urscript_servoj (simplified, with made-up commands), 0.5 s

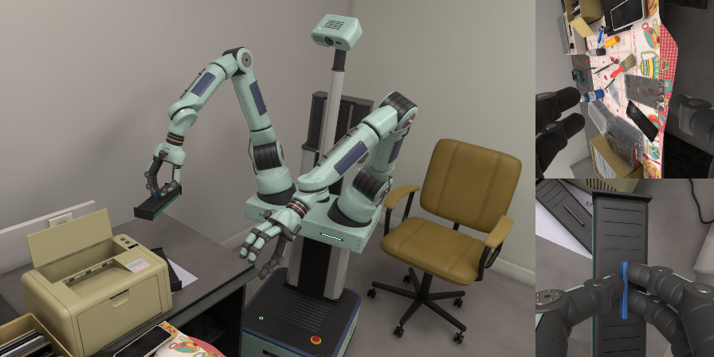R joints -20 4 -32 114 -44 49 74, 534 -418 245, 31 -13 -94, 12 -98 17, 0, tips 0 -11 176, 15 11 178, -15 11 178. L joints -13 28 3 112 -131 19 107, 737 72 244, 77 -22 -59, -57 16 -80, 90, tips 0 57 177, 15 -55 178, -15 -55 178. Torso joints 408. Camera 1659 482 947, -84 -37 -41, -43 90 8
right: servoj([-0.3467, 0.0706, -0.5500, 1.9962, -0.7641, 0.8484, 1.2971])
right: rq_move(255)
right: set_thumb([0.000, -0.011, 0.176])
right: set_index([0.015, 0.011, 0.178])
right: set_middle([-0.015, 0.011, 0.178])
left: servoj([-0.2312, 0.4887, 0.0544, 1.9553, -2.2914, 0.3300, 1.8655])
left: rq_move(105)
left: set_thumb([0.000, 0.057, 0.177])
left: set_index([0.015, -0.055, 0.178])
left: set_middle([-0.015, -0.055, 0.178])
set_torso([0.408])

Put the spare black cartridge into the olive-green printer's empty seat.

right: servoj([-0.3796, 0.3594, -0.5079, 1.6425, -0.7050, 1.0087, 1.4468])
right: set_thumb([0.000, 0.011, 0.163])
right: set_index([0.015, -0.008, 0.169])
right: set_middle([-0.015, -0.008, 0.169])
left: servoj([-0.2300, 0.4886, 0.0553, 1.9556, -2.2927, 0.3295, 1.8665])
